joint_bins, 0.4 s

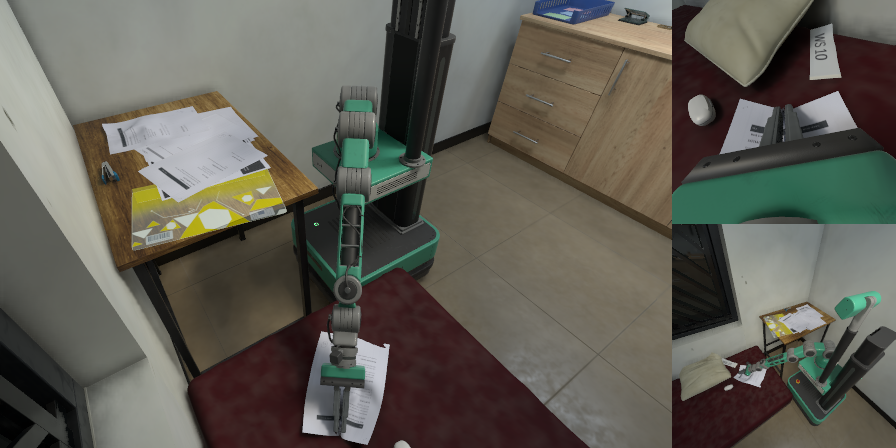R joints -52 92 23 16 0 -7 0, 551 628 348, 51 65 -57, 79 -62 0, 7. Torso joints 234. Camera 754 916 1354, -41 -61 -68, -83 55 0

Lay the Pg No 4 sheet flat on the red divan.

128 128 128 128 128 128 128 87 128
